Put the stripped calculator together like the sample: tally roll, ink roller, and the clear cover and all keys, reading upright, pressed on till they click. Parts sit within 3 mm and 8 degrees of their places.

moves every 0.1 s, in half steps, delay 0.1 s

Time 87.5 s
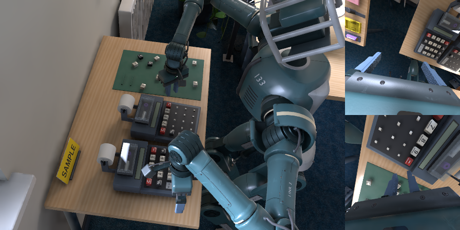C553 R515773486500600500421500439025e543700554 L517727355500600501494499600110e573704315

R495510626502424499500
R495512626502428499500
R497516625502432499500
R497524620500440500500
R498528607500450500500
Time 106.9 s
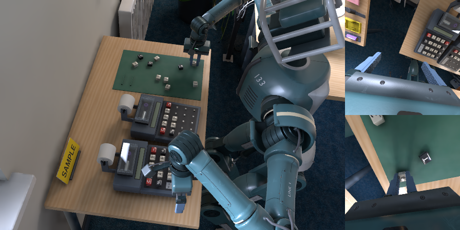C553 R540791544500600500401500513017e599711582 L517727355500600501494499600110e573704315

R486478498
R469464496
R430458490
R395460484e404472485
R378466477500502500500e382468473
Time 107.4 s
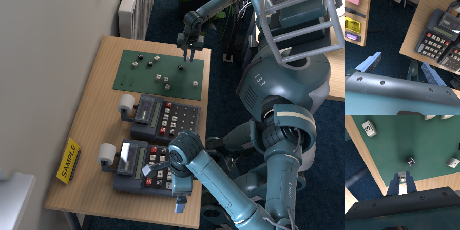C553 R530783542500600500401500513017e593709582 L517727355500600501494499600110e573704315

R371470472501502502500e380470460
R374476462
R375476454
R383476441500502503500
R396476425
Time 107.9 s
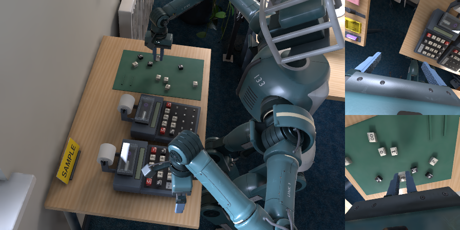C553 R496776532501600500401501514017e561703570 L517727355500600501494499600110e573705316

R424476402
R456478385e432484426
R499480378501502502500
R536484378
R563490385
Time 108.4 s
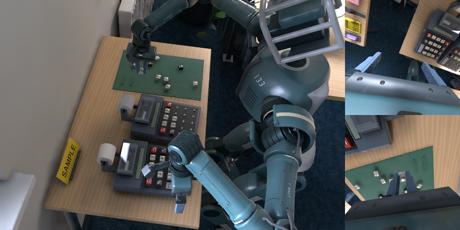C553 R484769503500600501401500515017e541699551 L517727355500600501494499600110e573704316

R579496393497502500500
R590502400
R596510405e482488466
R595520413
R591530424
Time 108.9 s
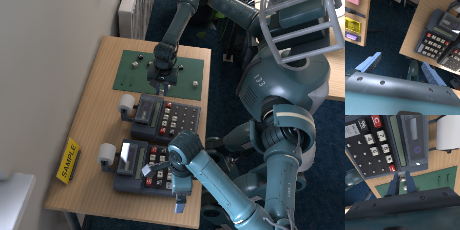C553 R507770476499600500401499516017e537696543 L517727355500600501494499600110e573704316

R567538447
R540538470
R516524488
hold
hold
